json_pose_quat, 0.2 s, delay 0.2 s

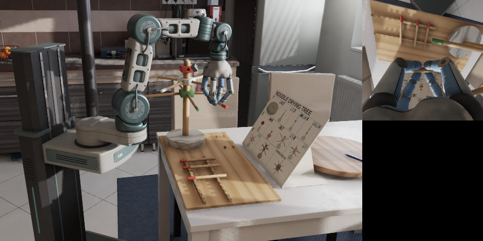R 456 234 1035, 1 0 -100, 3 100 0, 16, tips 0 -17 157, 17 0 157, 0 19 157, -19 0 157. Base. Camera 816 -1086 1439, -34 88 -34, 93 36 1
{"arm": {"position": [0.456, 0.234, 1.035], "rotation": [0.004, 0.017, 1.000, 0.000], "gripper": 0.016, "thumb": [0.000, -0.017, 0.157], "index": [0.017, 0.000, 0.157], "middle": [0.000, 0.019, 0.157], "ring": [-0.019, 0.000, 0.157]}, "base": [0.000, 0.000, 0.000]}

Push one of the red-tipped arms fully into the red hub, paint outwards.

{"arm": {"position": [0.430, 0.306, 1.079], "rotation": [0.006, -0.226, 0.974, -0.002], "gripper": 0.002, "thumb": [0.000, -0.007, 0.153], "index": [0.005, 0.000, 0.150], "middle": [-0.001, 0.004, 0.150], "ring": [-0.003, 0.000, 0.149]}}
